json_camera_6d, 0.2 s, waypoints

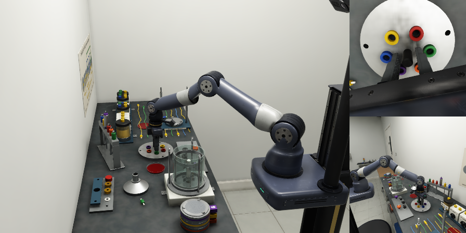R -97 155 1748, -2 92 39, 26 38 -88, 32. Base. Camera 1713, 0 -92 -39
{"arm": {"position": [-0.097, 0.155, 1.748], "rotation": [0.964, -0.090, 0.250, 0.265, 0.383, -0.885], "gripper": 0.032}, "base": [0.000, 0.000, 0.000]}

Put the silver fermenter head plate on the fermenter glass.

{"arm": {"position": [-0.097, 0.155, 1.748], "rotation": [0.964, -0.089, 0.250, 0.265, 0.384, -0.885], "gripper": 0.002}, "base": [0.000, 0.000, 0.000]}
